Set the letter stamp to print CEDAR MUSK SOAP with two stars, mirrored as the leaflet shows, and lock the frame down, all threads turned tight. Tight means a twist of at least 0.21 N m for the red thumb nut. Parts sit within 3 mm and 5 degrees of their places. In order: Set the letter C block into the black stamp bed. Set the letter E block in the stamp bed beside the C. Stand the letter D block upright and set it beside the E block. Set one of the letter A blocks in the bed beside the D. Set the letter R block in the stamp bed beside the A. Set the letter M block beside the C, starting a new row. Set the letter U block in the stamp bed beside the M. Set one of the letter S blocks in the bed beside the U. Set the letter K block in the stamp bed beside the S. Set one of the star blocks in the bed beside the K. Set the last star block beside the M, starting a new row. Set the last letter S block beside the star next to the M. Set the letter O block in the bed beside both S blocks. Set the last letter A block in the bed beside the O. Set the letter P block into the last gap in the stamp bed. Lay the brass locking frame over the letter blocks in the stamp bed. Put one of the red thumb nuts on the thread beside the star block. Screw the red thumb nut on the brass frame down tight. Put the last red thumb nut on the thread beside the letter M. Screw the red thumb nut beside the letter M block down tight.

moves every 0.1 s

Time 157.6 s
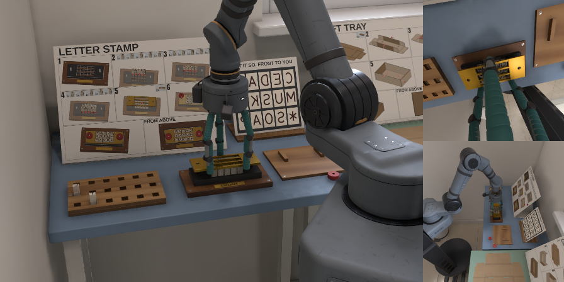C525 R505652541500600500572500570081e527532511

R500504500
R500504500
R500504500
R500504500
R500503500
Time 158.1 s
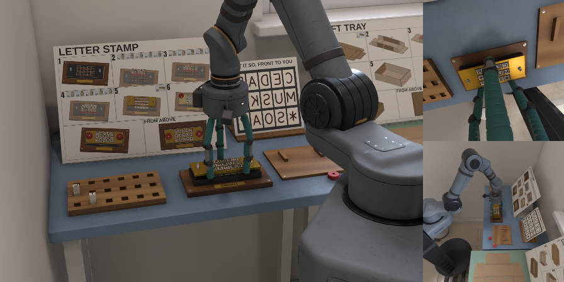C525 R505655541500600500572500570081e526533512

R500503500
R500503500
R500502500
hold
R500499500
hold
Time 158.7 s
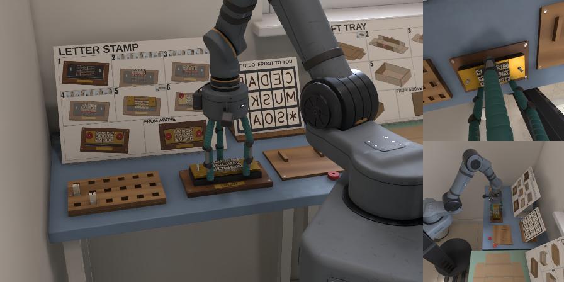C525 R505656541500600500572500570081e526533513

hold
hold
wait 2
R500500500500500500514
hold
hold
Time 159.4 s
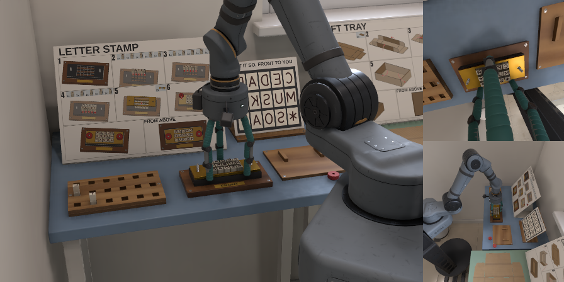C525 R504656541500600500572500570088e525533513

R501500500
hold
hold
R500499500
R502491500500498500500
R506481500500496500460
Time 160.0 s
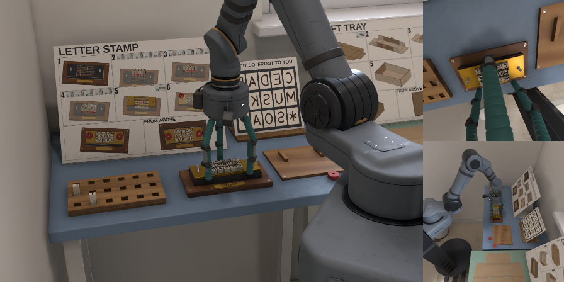C525 R505654541500600500571500571095e527533512

R522479501500490500460
R541484502500483500460
R557491503500476500460
R566497503500469499460
R569500503500465499463
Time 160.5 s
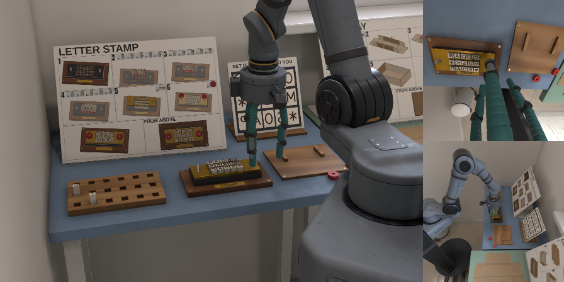C525 R528647542500600501541499591066e546526509

R568500503499464499500
R567501503499466499500
R565504503500470499500
R552512503500476499500
R537520502500483499500
